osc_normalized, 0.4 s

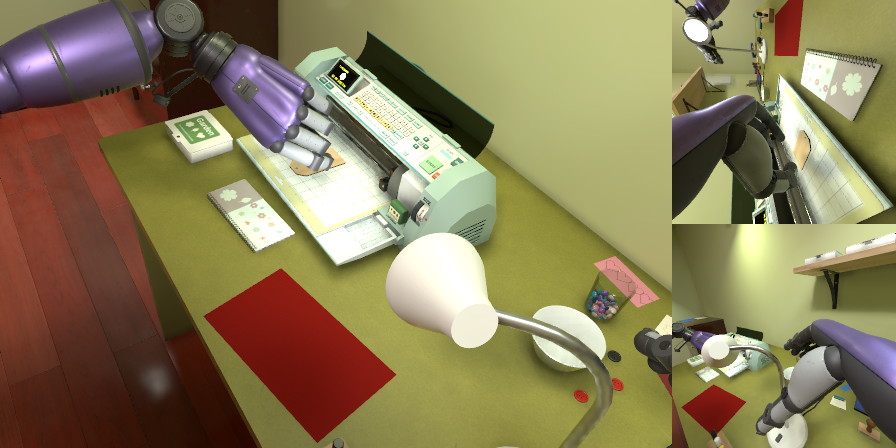R 770 -84 292, -5 73 -68, 90 33 29, 168, tips 26 -18 216, 37 182 218, 7 183 219, -22 184 213, -49 181 180. L 905 649 80, 74 -1 -67, 3 100 2, 36, tips 26 -39 205, 27 -125 208, 11 -76 127, -17 -72 111, -38 -70 101. Camera 414 -118 755, 42 58 -70, 84 -53 7

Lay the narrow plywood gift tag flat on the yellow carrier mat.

[0.000, 0.000, 0.000, 0.000, 0.000, 0.000, -1.00, 0.000, 0.000, 0.000, 0.000, 0.000, 0.000, 0.000, 0.000, 0.000, 0.000, 0.000, 0.000, 0.000, 0.000, 0.000, -0.334, 0.001, 0.298, 0.184, 0.000, -0.136, 0.32, 0.018, 0.096, 0.072, -0.001, -0.080, 0.060, 0.000, -0.001, 0.008, 0.002, 0.007, 0.019, 0.003, 0.008, 0.013]
